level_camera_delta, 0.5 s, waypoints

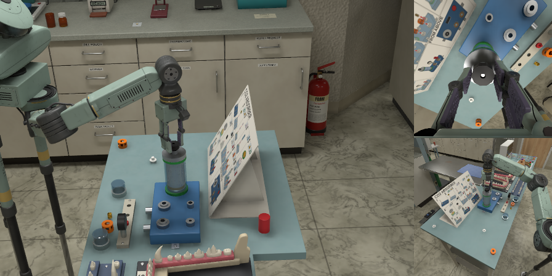R -131 871 1472, 0 100 0, -80 0 -59, 38. Base. Camera 1090, -2 50 86, 100 3 0

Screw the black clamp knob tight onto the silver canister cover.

R500500499500504500492 B500501500
